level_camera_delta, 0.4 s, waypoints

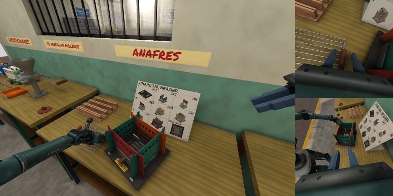R 300 178 263, -71 64 29, 38 0 93, 25. L -284 589 517, 25 71 66, 94 0 -35, 46. Base. Camera 635, 0 52 86, 100 0 0

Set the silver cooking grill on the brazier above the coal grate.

R500499500500500500500 L500523500500500500500 B500500500
